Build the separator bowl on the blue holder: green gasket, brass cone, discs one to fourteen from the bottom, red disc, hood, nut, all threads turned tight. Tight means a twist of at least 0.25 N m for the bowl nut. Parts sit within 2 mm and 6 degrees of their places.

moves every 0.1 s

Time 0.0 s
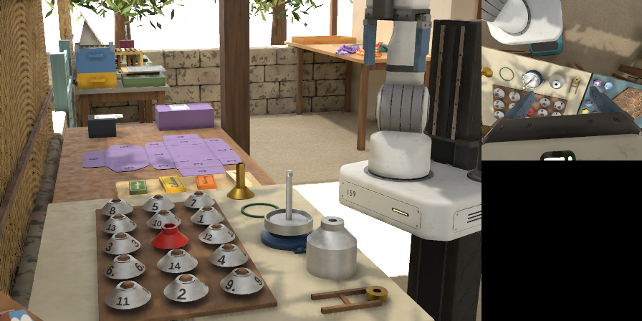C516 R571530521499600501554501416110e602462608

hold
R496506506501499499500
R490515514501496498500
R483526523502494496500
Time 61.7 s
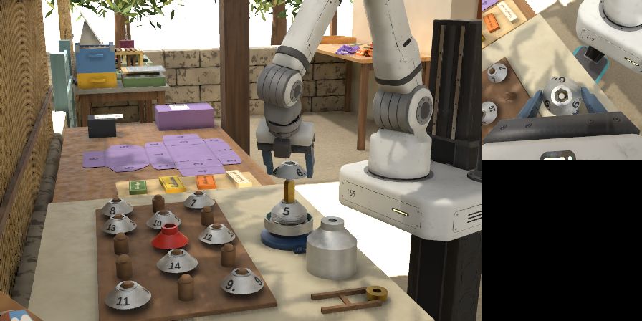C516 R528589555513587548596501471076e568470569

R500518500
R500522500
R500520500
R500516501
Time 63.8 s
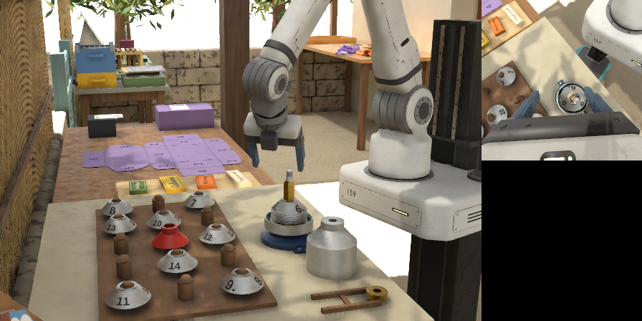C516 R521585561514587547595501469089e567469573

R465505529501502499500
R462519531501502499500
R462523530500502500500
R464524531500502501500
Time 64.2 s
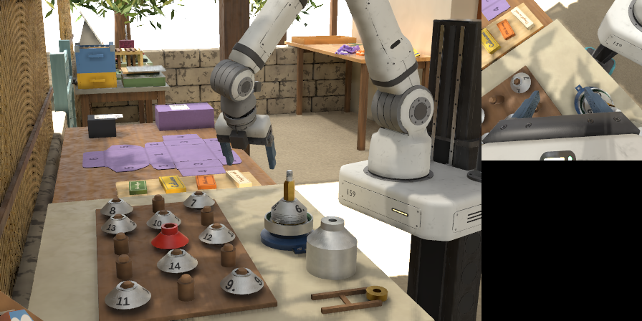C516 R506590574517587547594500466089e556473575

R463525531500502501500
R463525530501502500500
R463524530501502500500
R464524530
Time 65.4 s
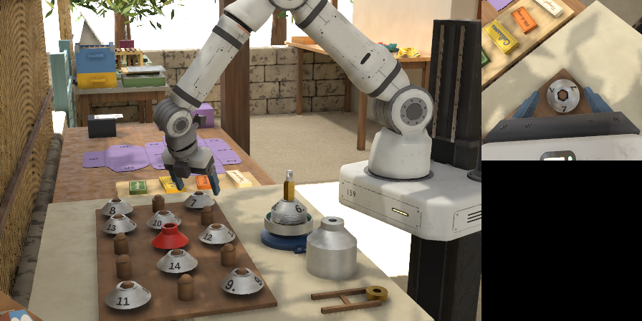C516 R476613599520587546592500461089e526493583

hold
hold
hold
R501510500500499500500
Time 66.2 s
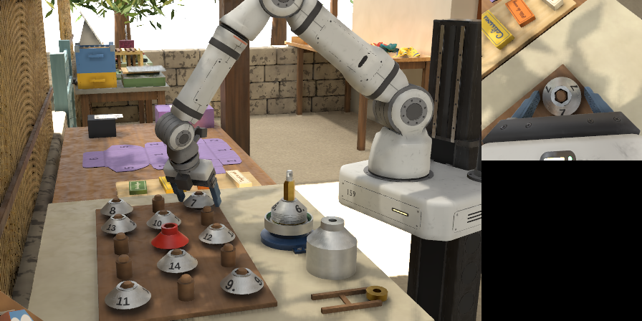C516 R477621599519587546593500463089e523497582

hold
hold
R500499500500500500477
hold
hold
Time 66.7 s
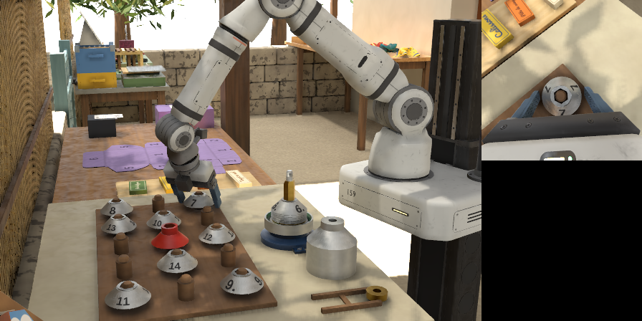C516 R477621599519587546593500463087e523497582

hold
hold
hold
hold
hold
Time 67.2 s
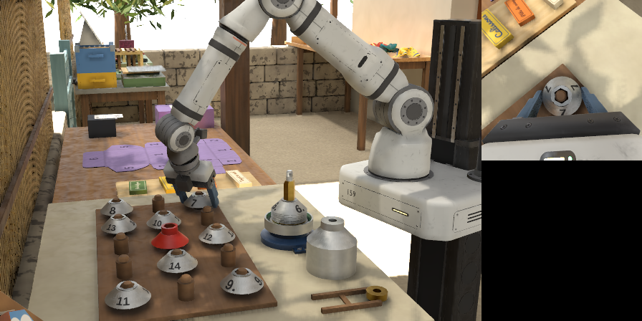C516 R477621599519587546593500463076e523497582

R501487499
R504473497
R515465488
R525465479500499500500
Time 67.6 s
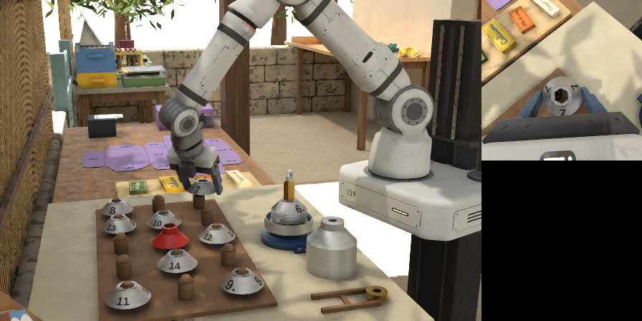C516 R481610596518587546593500463076e529491582

R532469473500498500500
R536472471500498499500
R537474470500498499500
R537475469
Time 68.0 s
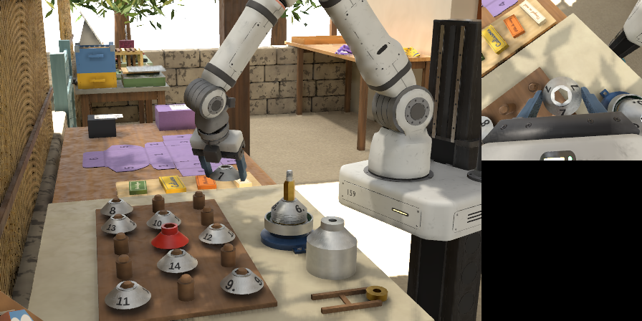C516 R496598583517587547594500466076e543480577

R537475469500499500500
R536475469500498499500
R537475469500498499500
R537476469500498499500
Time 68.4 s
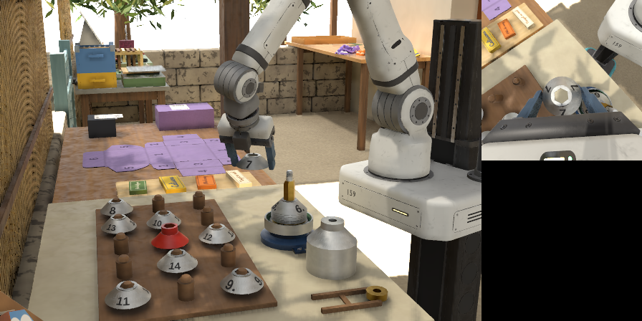C516 R511588570515586548595500469076e558472574

R538481468
R538489468499499499500
R533501472499499499500
R526510478500499500500
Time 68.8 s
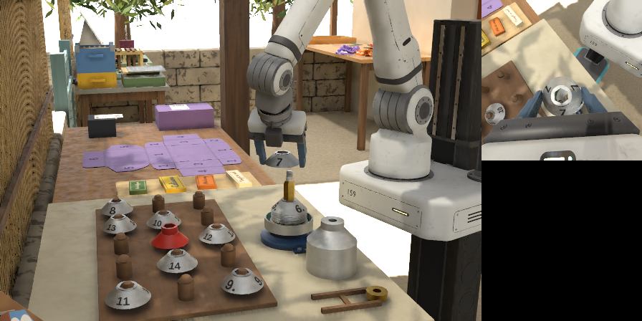C516 R526585557514587548596500471076e568469572

R514514488500499500500
R505512496
R500507500
hold
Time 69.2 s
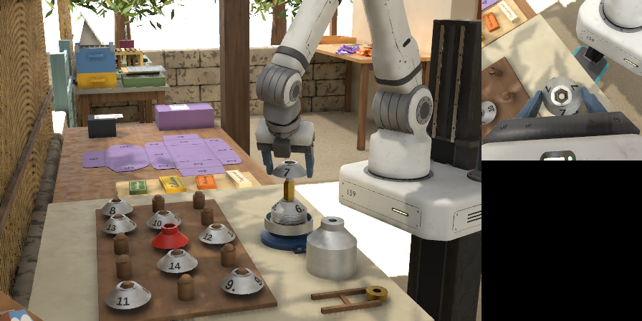C516 R528589555514587548596500472076e568470569

hold
hold
R500509500
R500518500
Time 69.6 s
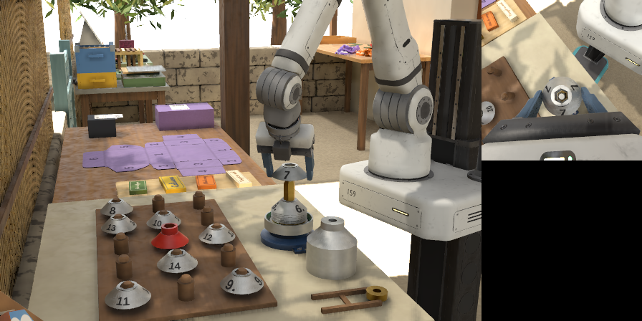C516 R528592555514587548596500472076e567471568

R499522500
R500519500
R500516500
R500514500
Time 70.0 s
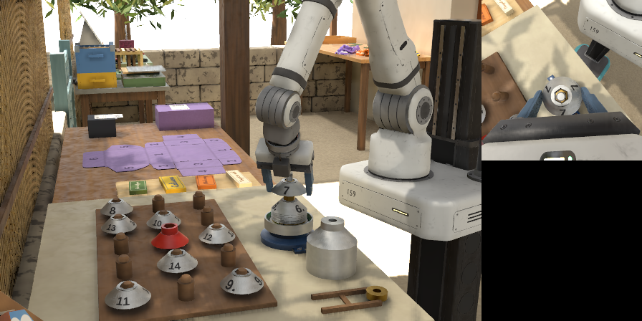C516 R528600555514587548596500472076e562474564

R500517500
R500520500
R500517500
R500511500500500500513
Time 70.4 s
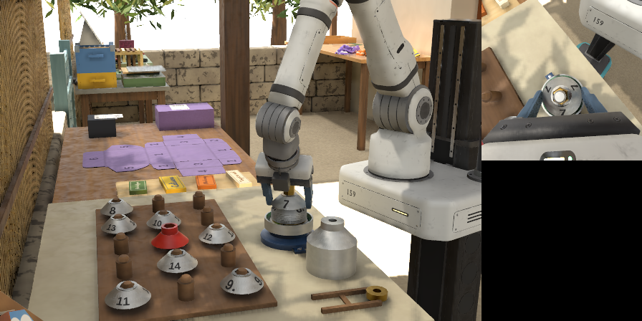C516 R528607555514587548596500472076e558477560

R500505500
hold
hold
hold
hold
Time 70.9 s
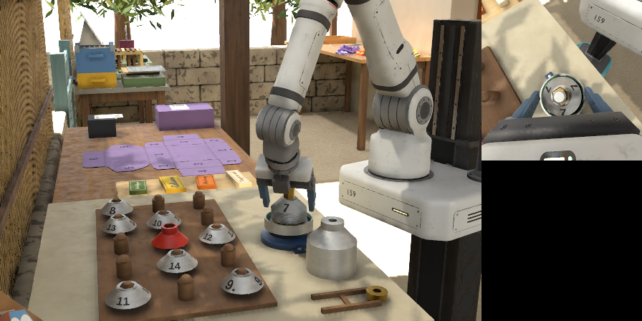C516 R528608555514587548596500472089e557478559

R499485501
R496470501
R490457503
R482452506500499500500
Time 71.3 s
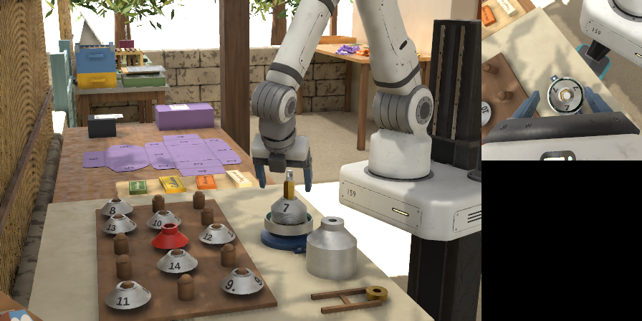C516 R525594556514587548596500472089e562473565

R472457509500498500500
R464469511500498500500
R455488514501498500500
R449504516501497500500
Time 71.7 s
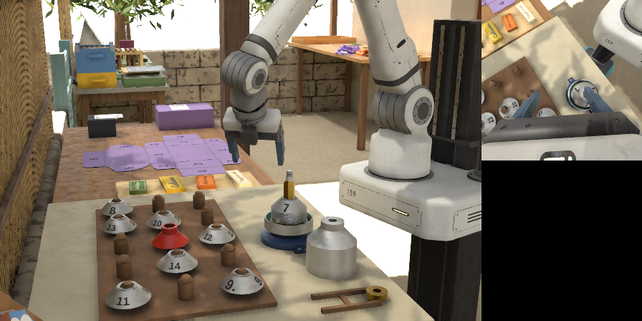C516 R509584561513587548597500475089e562471571

R447513517500497500500
R446516517500497500500
R447518517
R446519516500497501500
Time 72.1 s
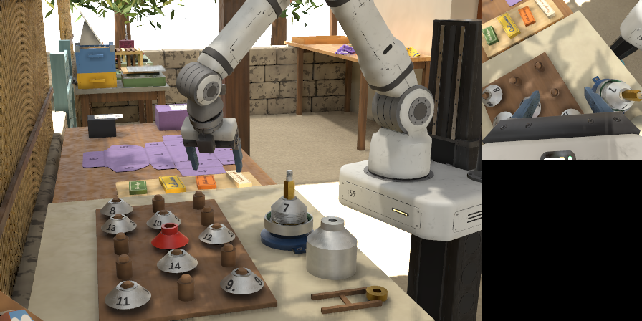C516 R486591568512587548597499478089e547479571

R446518516500497501500
R447518516500497501500
R447518516500497501500
R447518517500497501500
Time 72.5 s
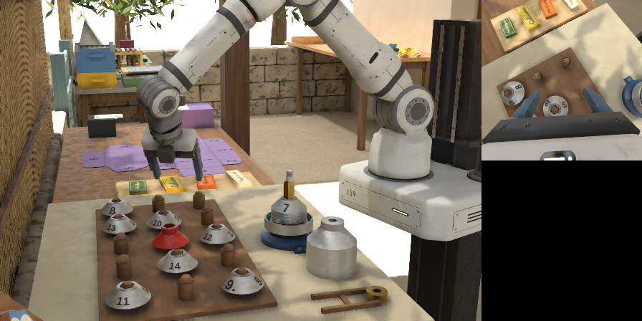C516 R464598576510587549598499482089e532491572

R447518517500497501500
R446518516500497501500
R446518516501497501500
R447518516501497501500
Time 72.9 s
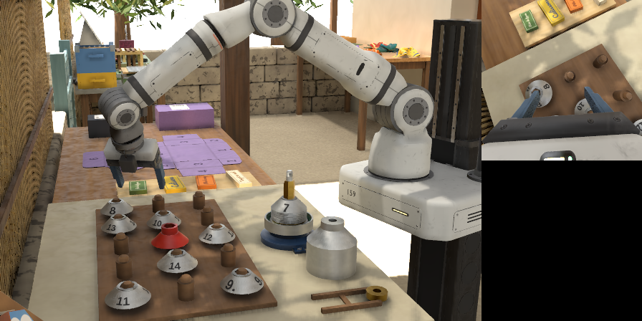C516 R442605583508586550599500485089e517506574

R453517514500497500500
R461516512500497501500
R476515507500498501500
R490514503
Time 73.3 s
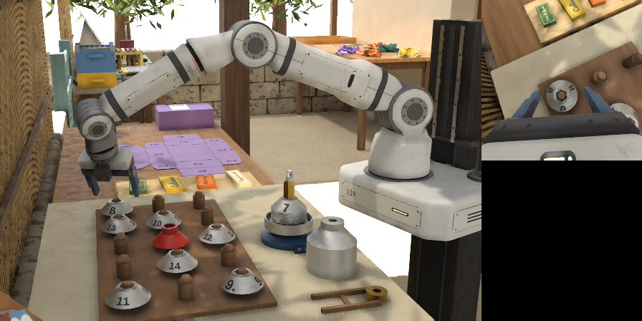C516 R428611587507587550599499488089e508523576

R498508500
R500503499
hold
hold
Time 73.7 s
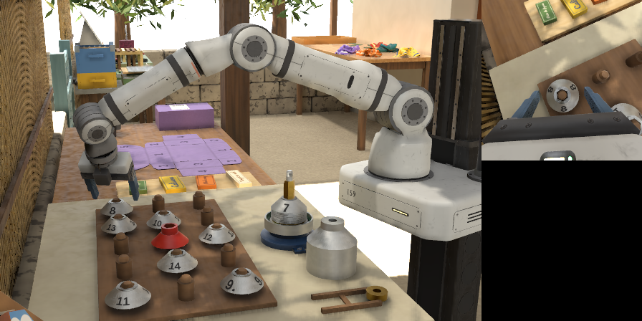C516 R428613587506587550599500488089e507524576

R500510500500499500500
R501520500500498500500
R501521500
R500515501
